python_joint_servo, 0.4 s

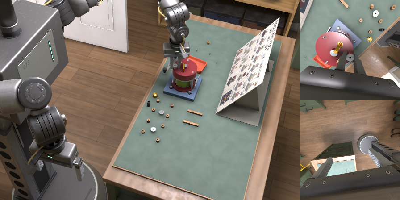R joints 158 37 -141 107 -77 46 -135, 440 -371 458, 0 0 -100, -99 -10 0, 110. L joints 110 53 -126 98 -69 9 71, 509 438 159, 0 0 -100, -88 -47 0, 22. Torso joints 847. Base. Camera 868 -813 1418, -23 61 -76, 93 37 2
right.servo_j([2.760, 0.653, -2.459, 1.870, -1.348, 0.808, -2.354])
right.gripper.move(0.110)
left.servo_j([1.920, 0.917, -2.194, 1.704, -1.203, 0.163, 1.239])
left.gripper.move(0.022)
torso.move(0.847)
base.move(0.000, 0.000, 0.000)

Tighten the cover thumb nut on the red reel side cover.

right.servo_j([2.760, 0.652, -2.460, 1.869, -1.348, 0.808, -2.356])
left.servo_j([1.953, 0.900, -2.257, 1.706, -1.162, 0.184, 0.252])
left.gripper.move(0.013)
